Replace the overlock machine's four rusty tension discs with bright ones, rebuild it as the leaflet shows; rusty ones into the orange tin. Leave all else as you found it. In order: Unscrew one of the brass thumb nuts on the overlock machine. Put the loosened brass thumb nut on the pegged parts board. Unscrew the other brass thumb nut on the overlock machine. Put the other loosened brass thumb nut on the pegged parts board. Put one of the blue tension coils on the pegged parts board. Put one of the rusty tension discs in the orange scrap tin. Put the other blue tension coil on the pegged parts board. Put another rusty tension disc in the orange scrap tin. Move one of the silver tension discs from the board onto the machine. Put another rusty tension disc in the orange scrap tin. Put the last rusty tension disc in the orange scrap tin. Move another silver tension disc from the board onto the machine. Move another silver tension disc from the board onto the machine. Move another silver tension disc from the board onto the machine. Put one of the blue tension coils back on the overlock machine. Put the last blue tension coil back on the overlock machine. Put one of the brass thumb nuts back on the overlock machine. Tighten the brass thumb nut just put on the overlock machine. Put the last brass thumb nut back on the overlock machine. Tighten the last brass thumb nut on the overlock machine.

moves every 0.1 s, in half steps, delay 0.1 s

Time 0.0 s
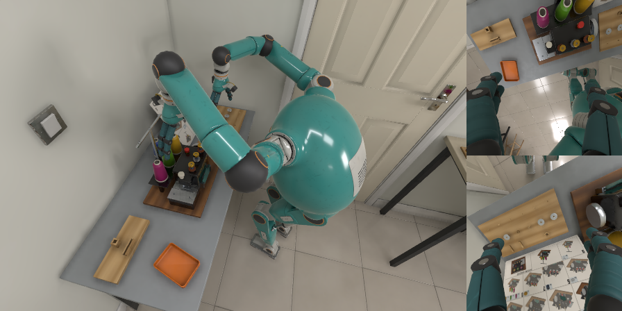C549 R491666474501600500444500417126t500425646i512574647m488574647e540619530 L465627377501600500557500582126t500575645i512426647m488426647e511599326

hold
B499502503
B496507509
B492514518
B488521526
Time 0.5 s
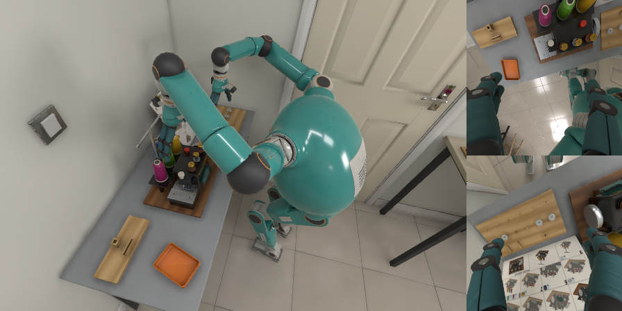C549 R489666469501600499447500415126t500425646i512574647m488574647e537619525 L466627371501600499554500584126t500575645i512426647m488426647e513599321

B485526533
B483529538
B481532542
B480533543
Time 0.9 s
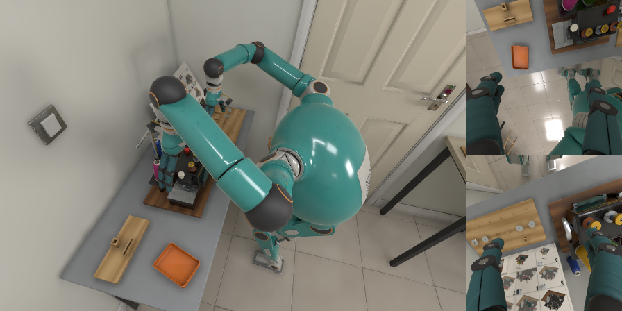C549 R484666443501600500456500410126t500425646i512574647m488574647e525619504 L472627343501600500544500590126t500575645i512426647m488426647e524599299

B481532542
B482530539
B485526535
B488521528
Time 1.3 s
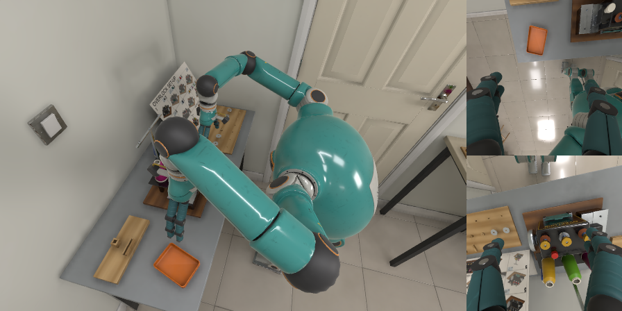C549 R482666417501600500466500406126t500425646i512574647m488574647e516619486 L481628316501600500534499594126t500575645i512426647m488426647e536599281

B491515521
B495509512
hold
hold
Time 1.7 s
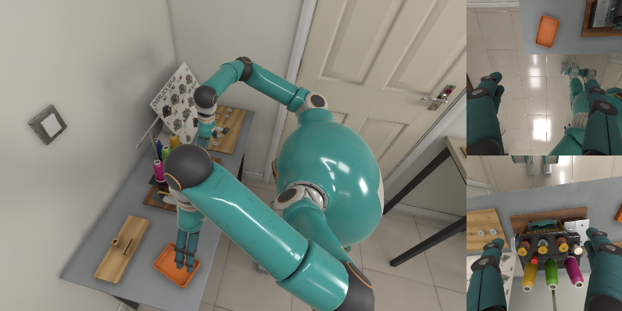C549 R482665405501600500472500404126t500425646i512574647m488574647e512619472 L486627304501600500529499596126t500575645i512426647m488426647e545599269

hold
hold
hold
hold
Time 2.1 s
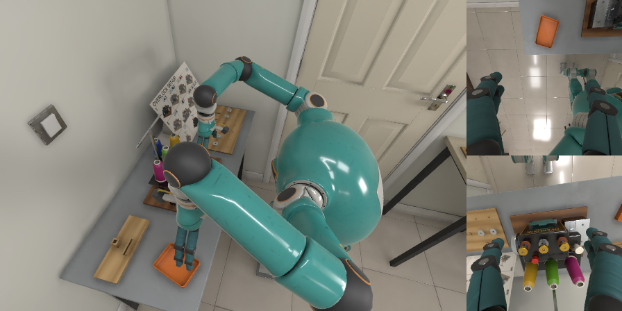C549 R482666405501600500471500404126t500425646i512574647m488574647e512619473 L486627305501600500529500596126t500575645i512426647m488426647e545599270

hold
hold
hold
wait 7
R496502498500524500500t500502500i500498500m500498500 L505508498500478500500t500497500i500503500m500503500
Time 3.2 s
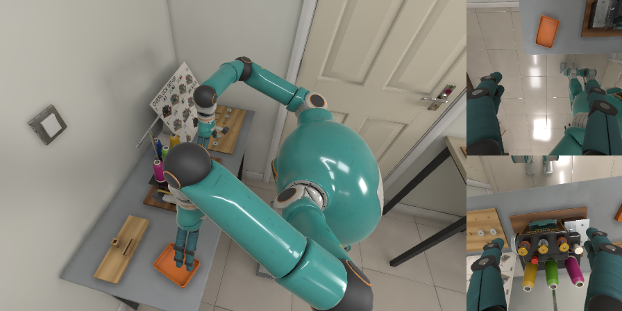C549 R482666405501600500472500404126t500425646i512574647m488574647e512619473 L486627304501600500529500596126t500575645i512426647m488426647e545599270

R493502497500552500500t500511500i500489500m500489500 L512516497500456500500t500489500i500511500m500511500e524498501
R488502497500574500500t500512500i500488500m500488500 L521526497500436500500t500488500i500512500m500512500e528506493
R485504495500590500500t500510499i500489499m500489499 L528536498500422500500t500490500i500511500m500511500e527520482
R483506494499596502500t500507499i500490499m500490499 L533542496502418501500t500493500i500511500m500511500e527530475
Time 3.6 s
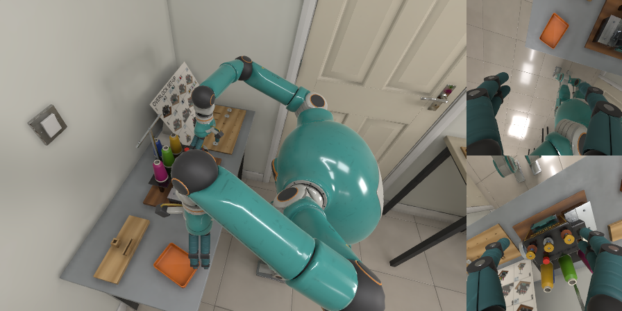C549 R479666404501600500428500431106t500437646i512561647m488561647e512617471 L490633304501600500485500599106t500563646i512439647m488439647e550600268

R479508492499596502500t500506500i500489500m500489500 L536548495502416501500t500494500i500511500m500511500e530538475
R476508491500596500500t500506500i500488500m500488500 L538550494500416500500t500495500i500511500m500511500e531538477
R473508491500596500500t500506500i500488500m500488500 L536550495500418500500t500494499i500511498m500511498e530538479
R471508491499596502500t500508500i500488500m500488500 L531544495500418500500t500493500i500511494m500511494e531530486
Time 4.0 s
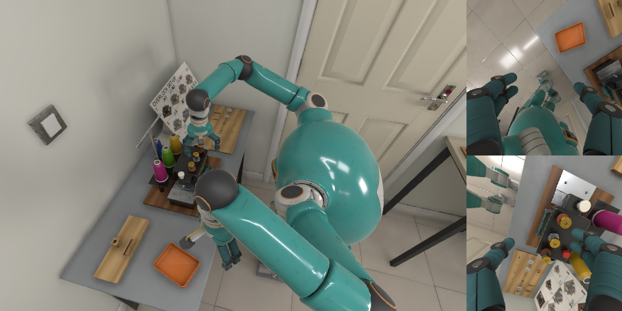C549 R474668402500600500400500497085t500445646i512547647m488547647e511615467 L498644303500600500429500571085t500555646i512453646m488453646e558609263

R469510490499598502500t500508500i500488500m500488500 L529536496501418498500t500492499i500512488m500512488e523528489
R471510491499598502500t500509500i500488500m500488500 L521526497501430498500t500491498i500513486m500513486e517522493
R472508489499596502500t500509500i500488500m500488500 L514518498500446500500t500491495i500511490m500511490e512514494
R476508491500596500500t500509500i500488500m500488500 L506510501500470500500t500491491i500510495m500510495e505506498
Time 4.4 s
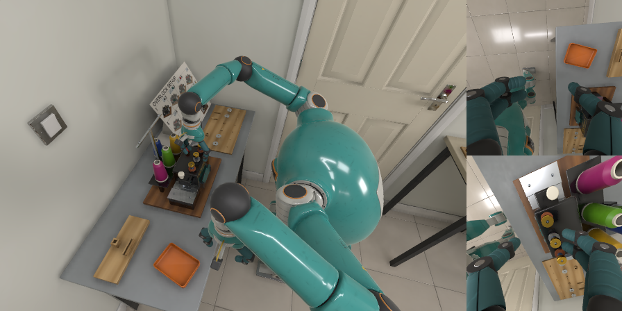C549 R468670400500600500424500565060t500455646i512533647m488533647e511613461 L503650302500600500403500526057t500544643i512470632m488470632e562613261

R478506494499596502500t500510500i500490500m500490500 L502502501500490500500t500490488i500507499m500507499
R483506494499598502500t500512500i500495500m500495500e503488484 L500500500t500489489
R487502496499594502500t500512500i500497500m500497500e503486484 Lt500491493
R488502497498580499500t500512500e502490486 Lt500493497
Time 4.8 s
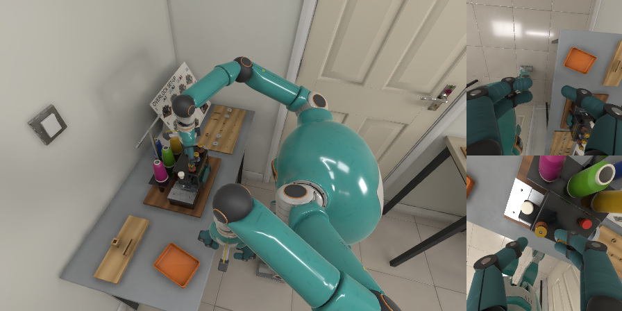C549 R464671399500600500487500599038t500469646i512524647m488524647e511611457 L503650302500600500402500521037t500531630i512476631m488476631e563613261

R492504498498562499500t500507498i500493498m500493498 Lt500494500i500501500m500501500
R496502498500536500500t500503500i500499500m500499500 Lt500505503i500502499m500502499
Rt500507498i500495499m500495499 Lt500497500i500501500m500501500
Rt500516495i500490497m500490497
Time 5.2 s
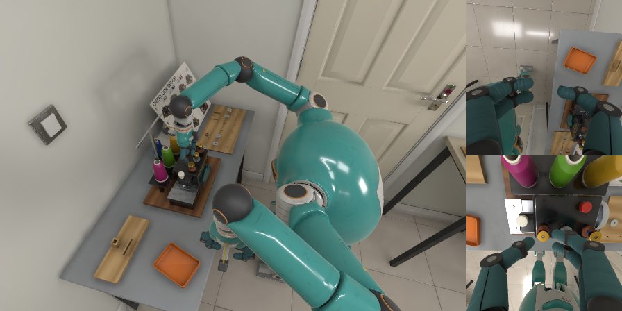C549 R463672398500600500516500599026t500477645i512520646m488520646e511611455 L503650302500600500402500522034t500529631i512477630m488477630e562613261

Rt500499501i500502501m500502501
R500500500499502502500
R504510495499508502500
R510522494500516500500t500497501
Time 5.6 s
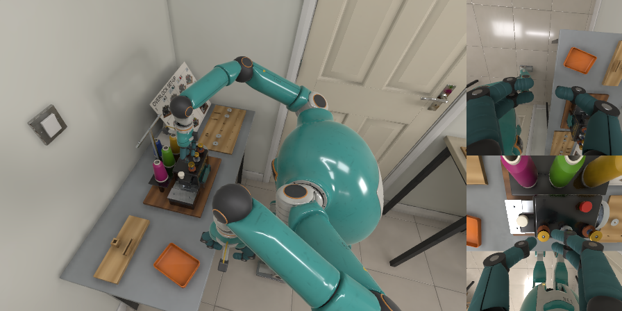C549 R463672398500600500518500598025t500478645i512520646m488520646e511610456 L503650302500600500402500522030t500524629i512477631m488477631e562613261

R510534494500520500500
R507538495500518500500i500501500m500501500
R504532497500510500500
R501524498
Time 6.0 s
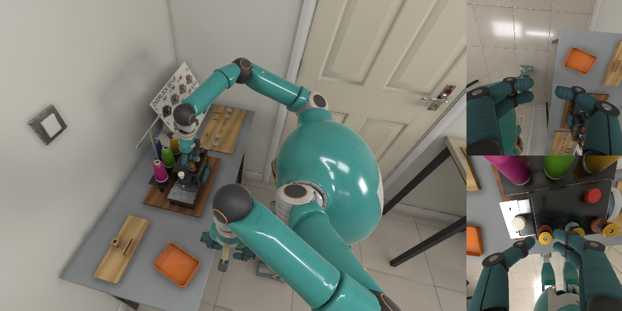C549 R465680397500600500531500595028t500477646i512522647m488522647e510613456 L503650302500600500402500522030t500524629i512477631m488477631e562613261

R500514500
R500508500
R500504500
hold
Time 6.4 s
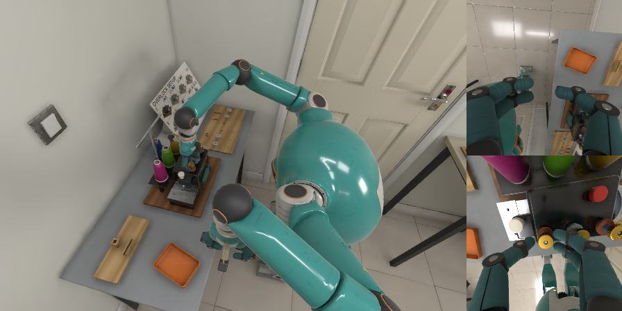C549 R465682397500600500531500595029t500476646i512522647m488522647e510614456 L503650302500600500402500522030t500524629i512477631m488477631e562613261

hold
Rt500505500i500495500m500495500
hold
R499502502t500506500i500494500m500494500
Rt500505500i500494500m500494500
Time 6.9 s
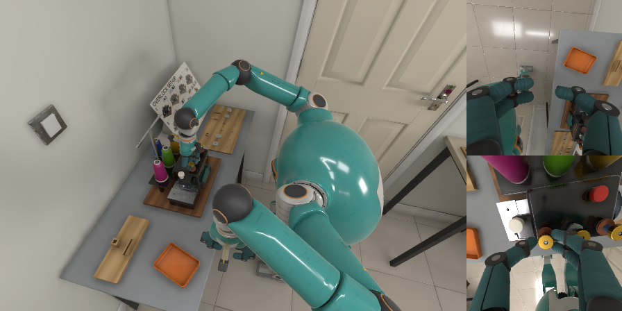C549 R465682397500600500531500595019t500481646i512518647m488518647e509614456 L503650302500600500402500522030t500524629i512477631m488477631e562613261

Rt500501500i500497500m500497500
Rt500510496i500493497m500493497
R498500499500494500500t500520491i500486494m500486494
R498502499500482500500t500527486i500480491m500480491
R500500500500446500500t500525487e499502502
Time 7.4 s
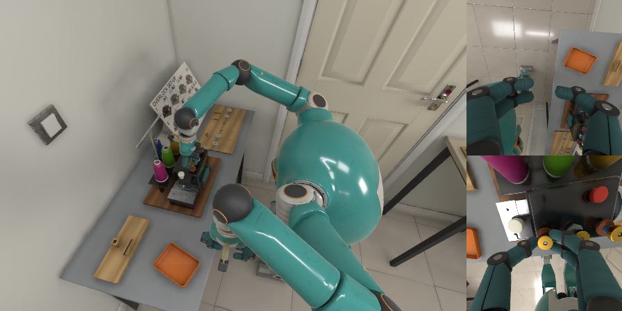C549 R465682397500600500527500596014t500484645i512515646m488516647e509614456 L503650302500600500402500522030t500524629i512477631m488477631e562613261

R502500501502410501500t500525487i500481492m500479491
R502500501502394501500
R502500501503390499500
R501500503501392498500e497514507
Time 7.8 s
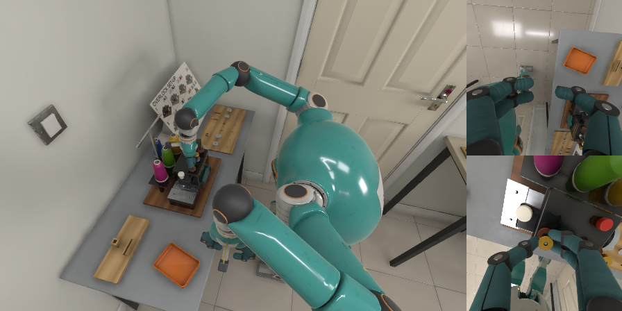C549 R465682397499600500462500593013t500484645i512515646m488516646e508618458 L503650302500600500402500522030t500524629i512477631m488477631e562613261

R501500503501390498500
R501500503502390501500
R501500503502390501500
R500500504501390498500e497512505
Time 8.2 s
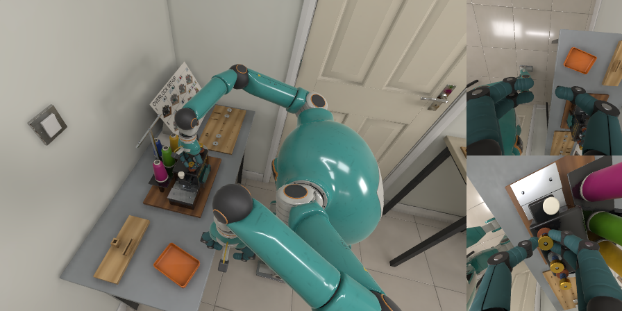C549 R465682397499600500410499544013t500484645i512514646m488516646e508620459 L503650302500600500402500522030t500524629i512477631m488477631e562613261

R498500504501390498500
R498500504502392501500
R498500504502392501500e496512503
R496500503503390499500
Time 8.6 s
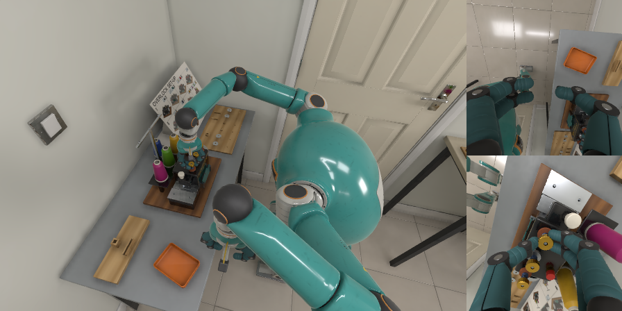C549 R465682397499600500411499455013t500484645i512515646m488515646e507624460 L503650302500600500402500522030t500524629i512477631m488477631e562613261

R496500503503390499500
R497500501500390500500e496512500
R497500501500390500500
R496500500502390501500
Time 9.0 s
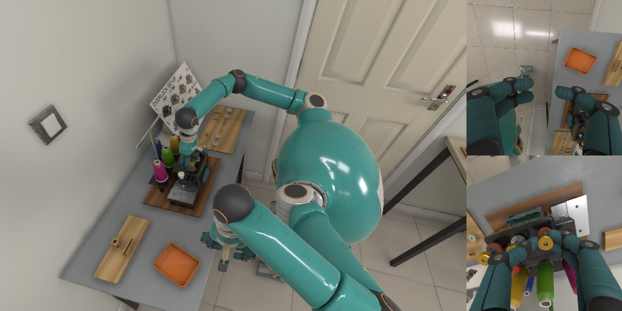C549 R465682398500600500463500407013t500484645i512514646m488515646e506626461 L503650302500600500402500522030t500524629i512477631m488477631e562613261

R496500500503390499500e499504497
R496500498503392499500
R496500498502390501500
R497500496502390501500
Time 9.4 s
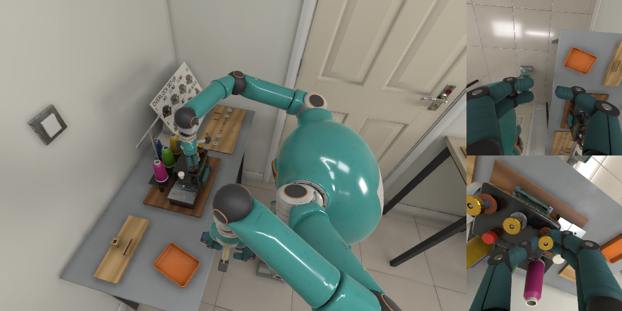C549 R465682398500600500544500410013t500484645i512515646m488515646e506628460 L503650302500600500402500522030t500524629i512477631m488477631e562613261

R497500496502390501500e496508494
R497500496503390499500
R500500496503390499500
R500500496500390500500e497506496
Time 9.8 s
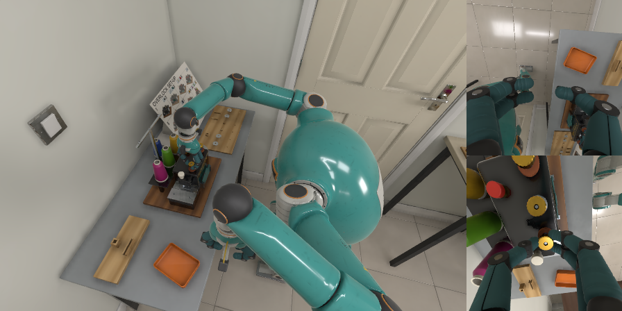C549 R464682398500600500598500482013t500484645i512515646m488515646e505632460 L503650302500600500402500522030t500524629i512477631m488477631e562613261

R500500496500392500500
R502500496502390501500
R502500496502396501500e500502500
R502500496500436500500
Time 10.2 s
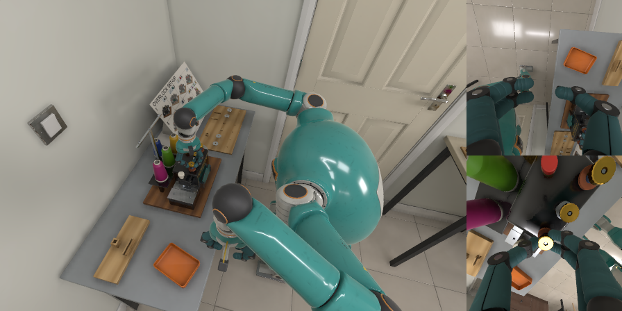C549 R464682397499600500580500559013t500484645i512515646m488515646e505633459 L503650302500600500402500522030t500524629i512477631m488477631e562613261

hold
R501500498
R501500498500500500500
hold
Rt500519491i500486494m500484493
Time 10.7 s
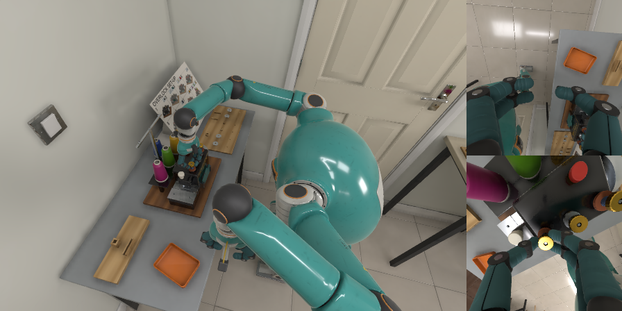C549 R464682397500600500568500574013t500484645i512515646m488516646e505633459 L503650302500600500402500522030t500524629i512477631m488477631e562613261

Rt500507497i500495498m500494498
R501500498500504500500t500499500i500501500m500501500
R501500498500514500500t500498500i500502500m500502500
R500500500500528500500t500497500i500502500m500503500
R500500500499560502500t500496500i500503500m500504500
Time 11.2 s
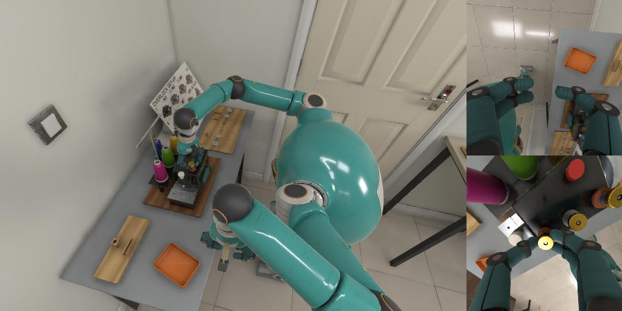C549 R464682397500600500575500566020t500481645i512518647m488518647e505632459 L503650302500600500402500522030t500524629i512477631m488477631e562613261

R499500502497592501500t500496500i500504500m500504500e501492503
R499500502498606499500i500504500
R498500504498608499500m500501500
R499500502500608500500i500501500e502492501
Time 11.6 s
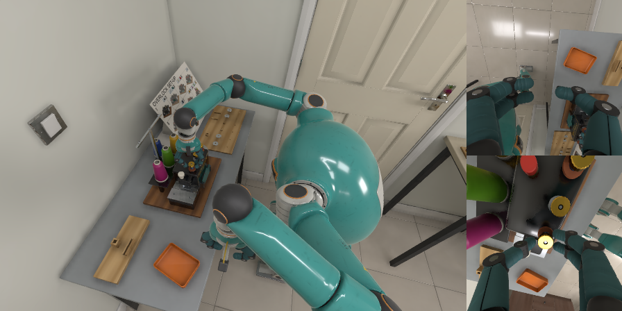C549 R464682397500600500600500497027t500478645i512522647m488522647e505632460 L503650302500600500402500522030t500524629i512477631m488477631e562613261

R501500503500608500500
R501500503499608502500
R501498503497608501500e503486504
R501500503498608499500
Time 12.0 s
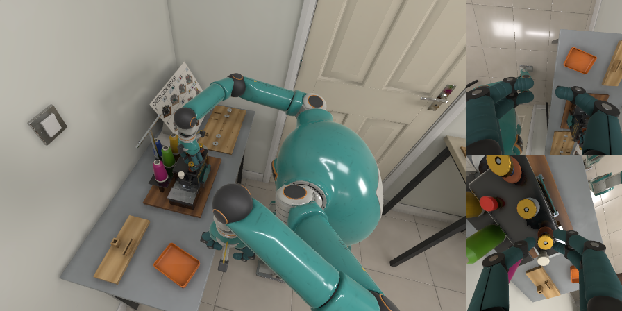C549 R464682398499600500574501433027t500477645i512522647m488522647e505630460 L503650302500600500402500522030t500524629i512477631m488477631e562614261

R502500501498608499500
R503502499498608499500e502490501
R502500501499608502500
R502498501499608502500
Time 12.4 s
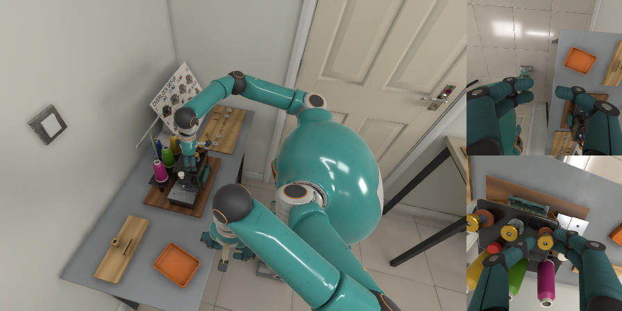C549 R465682398499600500491500400027t500477645i512522647m488522647e506627460 L503650302500600500402500522030t500524629i512477631m488477631e562613261

R503500499498608499500e503490499
R501500498498608499500
R501500498497608501500e504482497
R501500498499608502500
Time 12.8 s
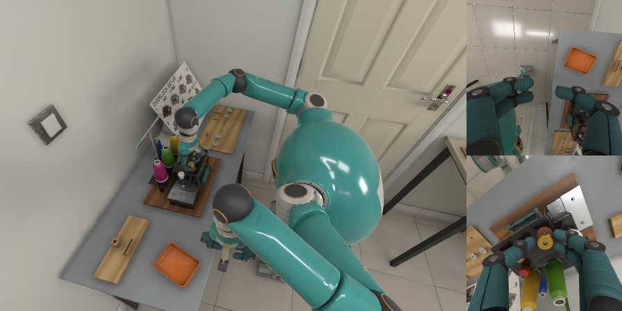C549 R465682397500600500421499438027t500477645i512522647m488522647e507624460 L503651302500600500402500522030t500524629i512477631m488477631e562613261

R500498500500606500500
R501500498498608499500
R501500498497608501500e503484495
R500500500497608501500
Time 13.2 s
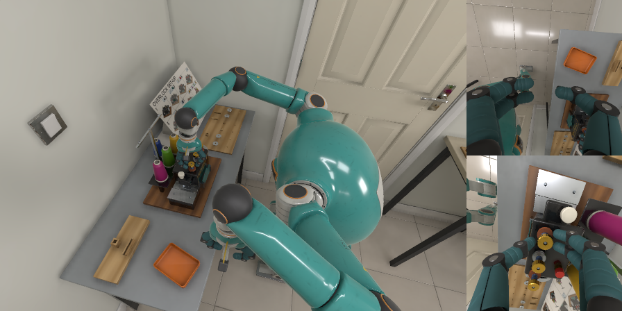C549 R465682397500600500401500515027t500477645i512522647m488522647e507622459 L503650302500600500402500522030t500524629i512477631m488477631e562613261

R498500499497608501500
R498500499498608499500e503484493
R499500497500608500500
R499498497499608502500
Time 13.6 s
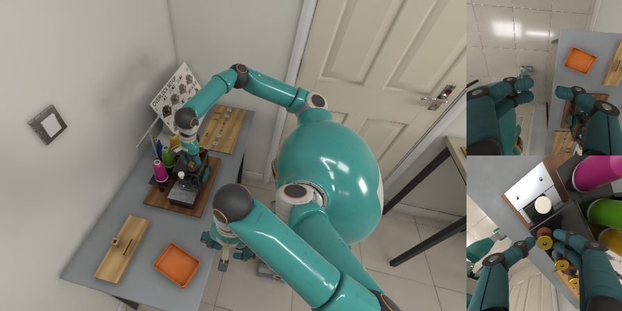C549 R465682397500600500443500582027t500477645i512522647m488522647e508618458 L503650302500600500402500522030t500524629i512477631m488477631e562613261

R498500499497608501500e506478492
R497500501497608501500
R497498501498600499500
R500500500500562500500
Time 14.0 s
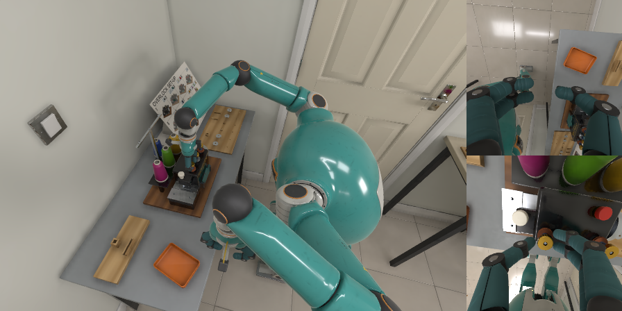C549 R465682397500600500518500598027t500477645i512522647m488522647e509614456 L503650302500600500402500522030t500524629i512477631m488477631e562613261

R500500500500522500500
hold
R500500500500500500500
hold
Rt500504500i500496500m500495500
Ri500495500
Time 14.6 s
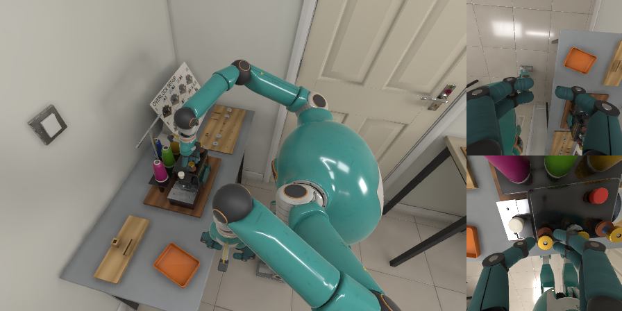C549 R465682397500600500528500596027t500477645i512522647m488522647e509614456 L503650302500600500402500522030t500524629i512477631m488477631e562613261

R498500499500498500500t500504500i500495500m500495500
R498500499500492500500t500504500i500495500m500495500
R500502500500482500500t500504500i500495500m500499500
R502502501500446500500t500501500i500499500m500498499
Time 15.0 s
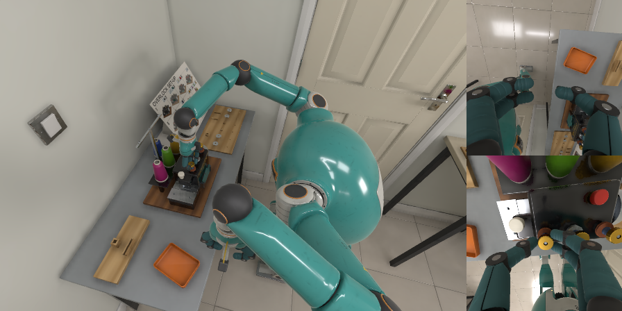C549 R465682397500600500524500597018t500482645i512517647m488518647e509615456 L503650302500600500402500522030t500524629i512477631m488477631e562613261

R502500501502410501500t500506498i500495498m500493498e496510505
R502500501503394499500t500511495i500491496m500489496
R503502499503392499500t500513494i500491496
R502500501501392498500t500511495i500493497e495518506
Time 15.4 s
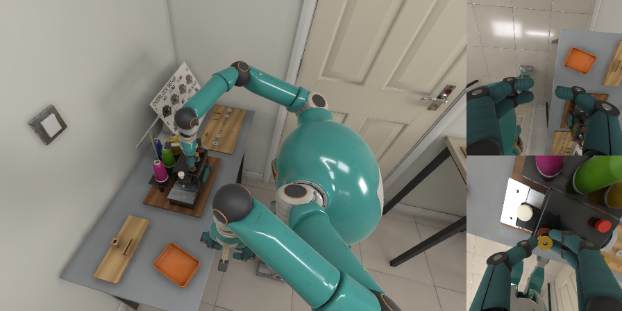C549 R465682397500600500459500591015t500483645i512515646m488516647e508618458 L503650302500600500402500522030t500524629i512477631m488477631e562613261

R502500501500390500500t500512495i500492497m500490496
R501500503502390501500t500513495i500491497m500488496
R501500503503392499500t500514494i500490496m500488495e497514505
R501500503503392499500
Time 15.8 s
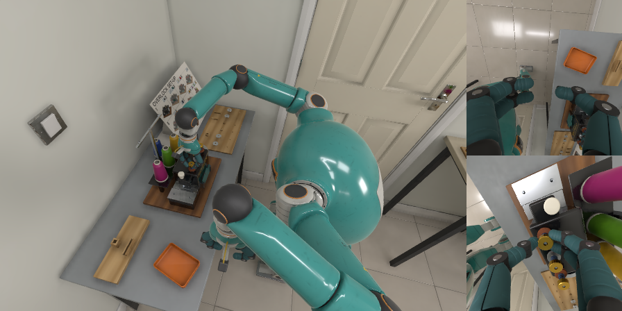C549 R465682397499600500405499532015t500483645i512515646m488516646e507622459 L503650302500600500402500522030t500524629i512477631m488477631e562613261

R501500503501390498500e499510506
R498500504501390498500
R498500504502392501500
R498500504502392501500e497514505
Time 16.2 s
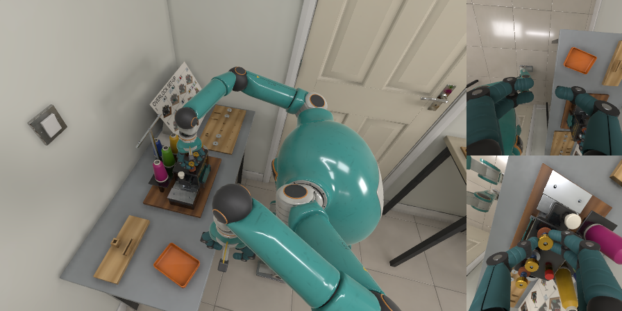C549 R465682397500600500412500452014t500483645i512515646m488516646e507625460 L503650302500600500402500522030t500524629i512477631m488477631e562613261

R496500503503390499500
R497500501503392499500e498510499
R497500501500392500500
R496500500500390500500
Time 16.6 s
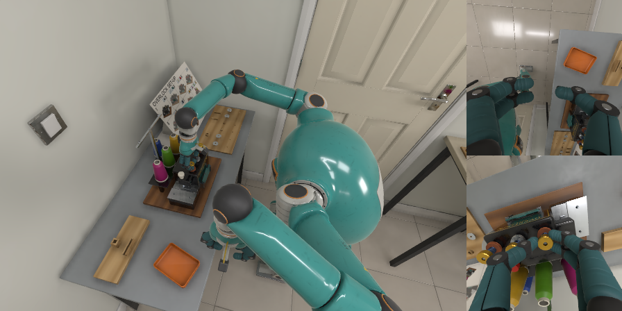C549 R465682398500600500465500406014t500483645i512515646m488516646e506627460 L503650302500600500402500522030t500524629i512477631m488477631e562613261

R496500500503390499500e499504497
R496500498503392499500
R496500498502392501500
R496500498500390500500
